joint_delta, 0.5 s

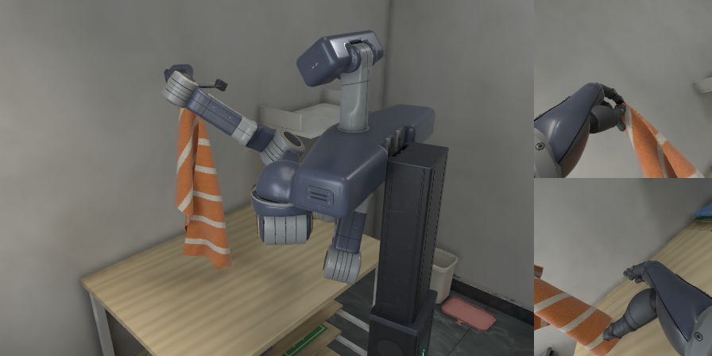R joints 87 -30 -23 114 72 -72 -9, 411 -261 1031, 71 68 -18, 69 -72 1, 96, tips 15 -13 123, 21 106 124, 4 106 125, -12 107 121, -28 104 102. L joints -54 99 54 86 -16 -88 -53, 571 -54 1462, 51 -54 -67, -46 49 -74, 0, tips 20 -68 115, 20 -78 125, 5 -37 119, -13 -58 121, -28 -60 110. Torso joints 686. Base. Camera -340 880 1735, 52 -76 -39, -83 -56 -3

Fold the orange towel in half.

Rt500501500i500501499m500500500r500500500l500500500 Lt500487490i500517497m500500500r500500500l500500500 B500500500
